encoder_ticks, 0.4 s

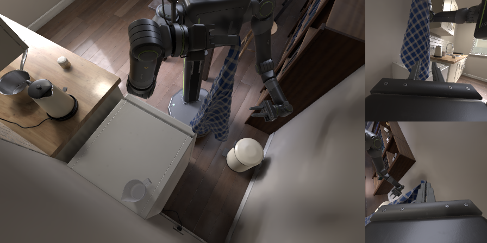R joints 82 41 83 117 -91 115, 509 -142 758, 0 98 -21, 64 16 75, 2. L joints 19 17 66 118 -98 86, 490 143 189, -8 -98 21, -100 8 0, 29. Torso joints 855. Camera 836 -354 1103, -38 11 -92, 25 97 1
2975,2513,2992,3375,1012,3357,2,2260,2237,2797,3389,932,3028,29,855

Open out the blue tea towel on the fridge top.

2975,2513,2992,3375,1013,3356,0,2260,2237,2797,3389,932,3028,29,855
